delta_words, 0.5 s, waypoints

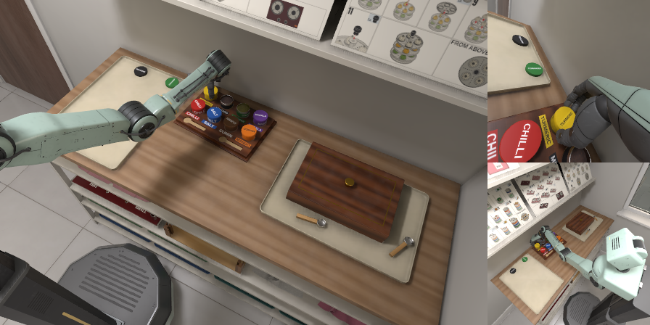R -86 1008 1030, 0 100 -2, -17 2 99, 52, tips 20 19 149, 31 90 150, 8 91 150, -13 51 70. Base. Camera 1075, 4 83 55, 100 -5 0

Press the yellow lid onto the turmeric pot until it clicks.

R down 12 close 17t502535492i498484497m500485496r500500499 B500500500
